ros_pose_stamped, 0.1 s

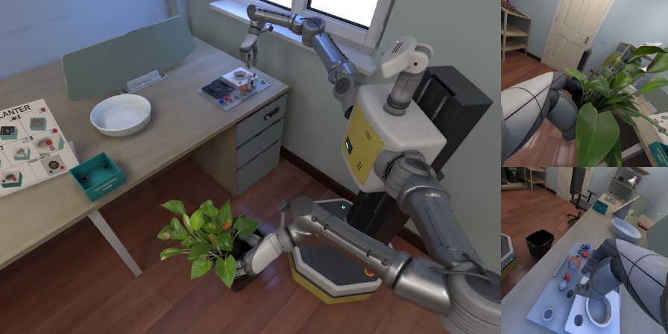R 410 -763 888, -13 17 -98, 78 62 0, 13, tips 15 30 134, 17 72 136, 7 47 80, -11 44 71. L 619 334 982, 78 -45 -43, -50 -87 0, 71, tips 12 -8 134, 25 -99 137, 7 -92 135, -11 -47 60. Base. Camera 598 665 1681, -9 -65 -75, -99 12 1
right_pose: {position: {x: 0.4100, y: -0.7628, z: 0.8884}, orientation: {x: -0.433, y: -0.896, z: -0.047, w: 0.093}}
right_gripper: {position: 0.0131}
right_thumb: {thumb_x: 0.0152, thumb_y: 0.0301, thumb_z: 0.1341}
right_index: {index_x: 0.0166, index_y: 0.0718, index_z: 0.1359}
right_middle: {middle_x: 0.0068, middle_y: 0.0469, middle_z: 0.0800}
right_ring: {ring_x: -0.0109, ring_y: 0.0439, ring_z: 0.0709}
left_pose: {position: {x: 0.6191, y: 0.3339, z: 0.9818}, orientation: {x: 0.818, y: -0.218, z: 0.514, w: 0.137}}
left_gripper: {position: 0.0712}
left_thumb: {thumb_x: 0.0117, thumb_y: -0.0084, thumb_z: 0.1339}
left_index: {index_x: 0.0249, index_y: -0.0994, index_z: 0.1374}
left_middle: {middle_x: 0.0073, middle_y: -0.0922, middle_z: 0.1354}
left_ring: {ring_x: -0.0107, ring_y: -0.0470, ring_z: 0.0602}
base: {forward: 0.0000, left: 0.0000, turn_left: 0.000}

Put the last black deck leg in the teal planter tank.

right_pose: {position: {x: 0.4094, y: -0.7611, z: 0.8700}, orientation: {x: -0.433, y: -0.896, z: -0.048, w: 0.093}}
right_gripper: {position: 0.0135}
right_thumb: {thumb_x: 0.0153, thumb_y: 0.0298, thumb_z: 0.1342}
right_index: {index_x: 0.0163, index_y: 0.0707, index_z: 0.1358}
right_middle: {middle_x: 0.0067, middle_y: 0.0470, middle_z: 0.0802}
right_ring: {ring_x: -0.0109, ring_y: 0.0437, ring_z: 0.0703}
left_pose: {position: {x: 0.6190, y: 0.3338, z: 0.9823}, orientation: {x: 0.818, y: -0.218, z: 0.514, w: 0.137}}
left_gripper: {position: 0.0560}
left_thumb: {thumb_x: 0.0077, thumb_y: -0.0242, thumb_z: 0.1329}
left_index: {index_x: 0.0249, index_y: -0.0996, index_z: 0.1374}
left_middle: {middle_x: 0.0079, middle_y: -0.0782, middle_z: 0.1324}
base: {forward: 0.0001, left: 0.0001, turn_left: 0.000}
